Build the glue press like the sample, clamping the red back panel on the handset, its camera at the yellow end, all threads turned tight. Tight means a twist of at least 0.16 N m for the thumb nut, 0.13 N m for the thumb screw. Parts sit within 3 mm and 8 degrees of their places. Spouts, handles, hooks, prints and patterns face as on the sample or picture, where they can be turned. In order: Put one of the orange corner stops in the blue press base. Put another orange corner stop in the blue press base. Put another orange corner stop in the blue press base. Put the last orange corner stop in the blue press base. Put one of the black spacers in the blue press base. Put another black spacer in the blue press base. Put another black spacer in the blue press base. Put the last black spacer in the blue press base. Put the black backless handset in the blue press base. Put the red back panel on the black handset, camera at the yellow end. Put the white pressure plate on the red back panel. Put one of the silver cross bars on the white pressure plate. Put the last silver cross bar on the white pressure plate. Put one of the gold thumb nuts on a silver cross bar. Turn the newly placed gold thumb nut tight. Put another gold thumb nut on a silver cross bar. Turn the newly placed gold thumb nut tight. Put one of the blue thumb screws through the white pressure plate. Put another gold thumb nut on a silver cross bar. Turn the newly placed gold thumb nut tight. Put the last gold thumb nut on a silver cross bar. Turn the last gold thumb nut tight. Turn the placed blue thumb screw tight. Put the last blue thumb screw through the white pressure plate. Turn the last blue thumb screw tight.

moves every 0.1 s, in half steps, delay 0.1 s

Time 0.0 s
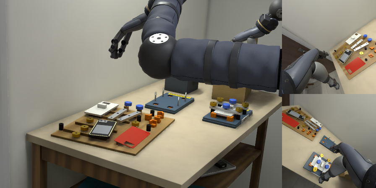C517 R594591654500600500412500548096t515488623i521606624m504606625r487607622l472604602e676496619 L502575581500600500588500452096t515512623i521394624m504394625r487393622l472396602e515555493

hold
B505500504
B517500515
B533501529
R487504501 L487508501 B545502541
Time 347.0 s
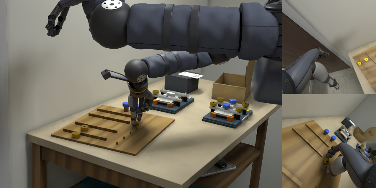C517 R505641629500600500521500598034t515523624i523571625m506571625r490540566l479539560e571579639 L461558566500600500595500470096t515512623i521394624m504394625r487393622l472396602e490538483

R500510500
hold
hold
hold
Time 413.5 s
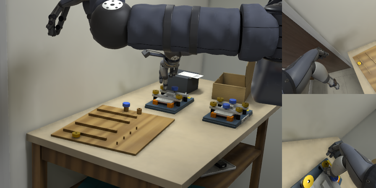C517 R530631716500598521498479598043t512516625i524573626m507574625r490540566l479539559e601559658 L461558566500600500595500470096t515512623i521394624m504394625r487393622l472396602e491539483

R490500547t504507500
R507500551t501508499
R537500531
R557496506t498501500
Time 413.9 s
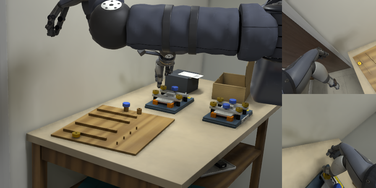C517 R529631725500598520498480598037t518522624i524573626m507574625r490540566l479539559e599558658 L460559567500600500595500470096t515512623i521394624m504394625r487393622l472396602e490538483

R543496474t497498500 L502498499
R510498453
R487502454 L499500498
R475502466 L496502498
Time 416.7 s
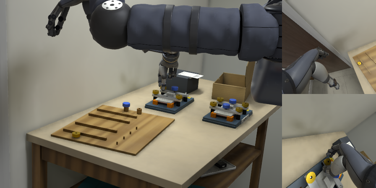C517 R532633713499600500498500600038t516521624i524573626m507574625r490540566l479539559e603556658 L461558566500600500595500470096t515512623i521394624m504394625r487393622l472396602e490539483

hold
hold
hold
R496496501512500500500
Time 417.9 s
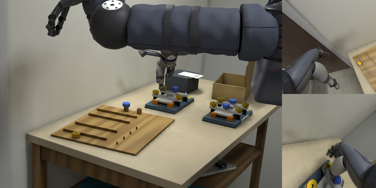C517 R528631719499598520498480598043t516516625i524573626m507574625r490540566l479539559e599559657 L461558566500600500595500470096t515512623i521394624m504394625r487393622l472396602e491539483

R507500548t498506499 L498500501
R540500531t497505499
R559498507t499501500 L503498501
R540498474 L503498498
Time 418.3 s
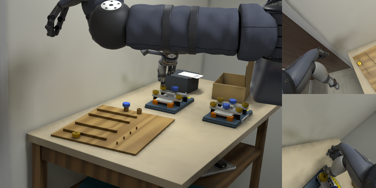C517 R534631726500598520498480598037t514521624i524573626m507574625r490540566l479539559e603558658 L460559567500600500595500470096t515512623i521394624m504394625r487393622l472396602e490539483

R508498450t501499500
R485500452
R476502468t501499500
R467502483e477502498
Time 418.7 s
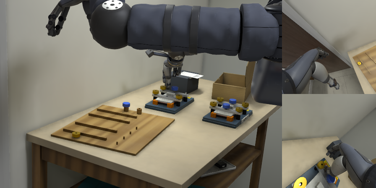C517 R534631717500598521498479598037t511521624i524573626m507574625r490540566l479539559e606557658 L461558566500600500595500470096t515512623i521394624m504394625r487393622l472396602e490539483

R462500496t505499501e465508497
R467498515
R476500533t506505500
R490500547
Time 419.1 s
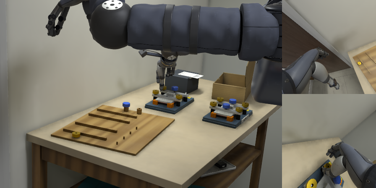C517 R528631719499598520498480598043t517515625i524573626m507574625r490540566l479539559e599559657 L460559566500600500595500470096t515512623i521394624m504394625r487393622l472396602e491539483

R507500548t501507500
R536500529t499503500
R558498505t498500500 L503498501
R543498474t497499500
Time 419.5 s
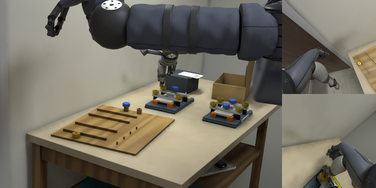C517 R534631725500598520498480598037t517522625i524573626m507574625r490540566l479539559e602557658 L460559567500600500595500470096t515512623i521394624m504394625r487393622l472396602e491538483

R510498453
R485500452 L498500497
R475502466
R467502483t502499500
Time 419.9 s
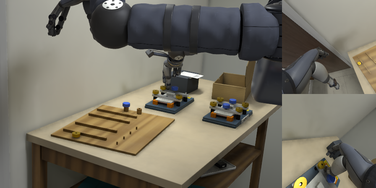C517 R534631717500598521498479598037t511521624i524573626m507574625r490540566l479539559e606556658 L461558566500600500595500470096t515512623i521394624m504394625r487393622l472396602e490538483

R462500496t505499500
R468500516t507501500
R476500533t507504500
R490500547t504507499
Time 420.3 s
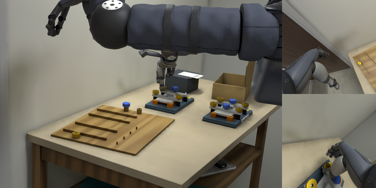C517 R528631719499598520498480598043t517515625i524573626m507574625r490540566l479539559e599559657 L460558566500600500595500470096t515512623i521394624m504394625r487393622l472396602e491538483

R506500549t501507499
R533498529t499503500
R558496505t497500500e548474512 L503500501
R544498476t497499500
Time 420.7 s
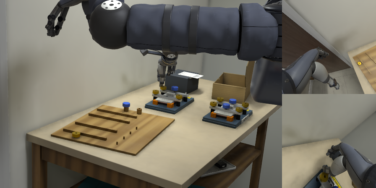C517 R534631725500598520498480598037t517522624i524573626m507574625r490540566l479539559e602558658 L460559567500600500595500470096t515512623i521394624m504394625r487393622l472396602e490539483

R512500452 L502498499
R485502452t499499500
R475502466
R466500481
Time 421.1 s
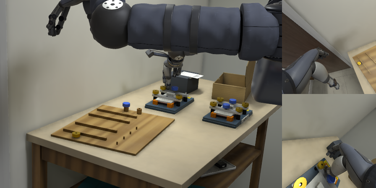C517 R534631717500598521498479598037t511521624i524573626m507574625r490540566l479539559e605556658 L461558567500600500595500470096t515512623i521394624m504394625r487393622l472396602e490538483

R462500496t505499501 L499500498
R468500516
R476500533t506504500
R490500547t504507500
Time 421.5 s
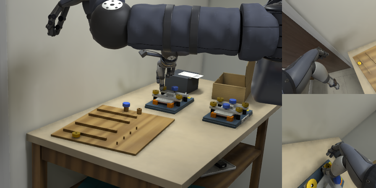C517 R528631719499598520498480598044t517515625i524573626m507574625r490540566l479539559e599559657 L460558566500600500595500470096t515512623i521394624m504394625r487393622l472396602e490538483

R507500551t501508499
R536498529t499504500
R558498505t498500500 L503500501
R543498474t498499500
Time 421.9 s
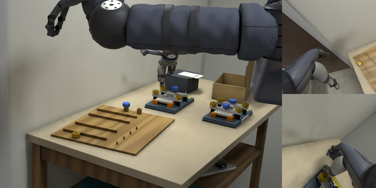C517 R534631725500598520498480598036t517522625i524573626m507574625r490540566l479539559e603558658 L460559567500600500595500470096t515512623i521394624m504394625r487393622l472396602e491539483

R509498451
R484500453t499499500 L496500498
R475502466497500499500e488498500
R481504474490500499500t502498500
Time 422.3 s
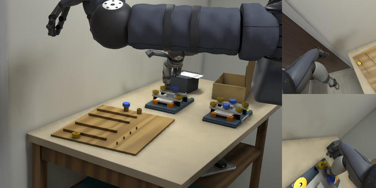C517 R534631717500598520498480598037t511521624i524573626m507574625r490540566l479539559e605556658 L461558567500600500595500470096t515512623i521394624m504394625r487393622l472396602e490539483

R492504481481500500500t505498500 L500500500
R493506490473500499500
R488506496471498500500t501500500
R488504496481488500500
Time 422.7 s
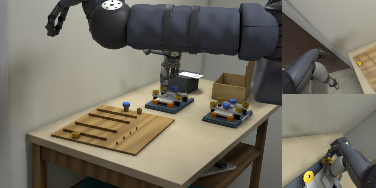C517 R532633713500600503497497600039t516519624i524573626m507574625r490540566l479539559e603556658 L461558566500600500595500470096t515512623i521394624m504394625r487393622l472396602e491538483

R494502499493478500500t499501500
R500500500500474500500
R503498501500474500500
R502500499500476500500
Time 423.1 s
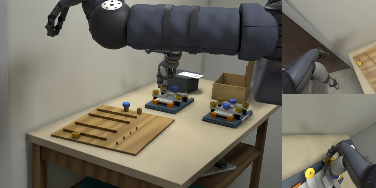C517 R531633713500600500479500598038t515520624i524573626m507574625r490540566l479539559e606555659 L461558566500600500595500470096t515512623i521394624m504394625r487393622l472396602e491539483

R500500500500480500500
R500500500500484500500
R500498500500490500500
hold
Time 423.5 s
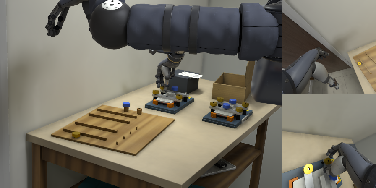C517 R531633713500600500468501595038t515520624i524573626m507574625r490540566l479539559e608554659 L460559567500600500595500470096t515512623i521394624m504394625r487393622l472396602e490539483

hold
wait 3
Rt500505500i500494500m500495500
hold
Ri499494500m500495500
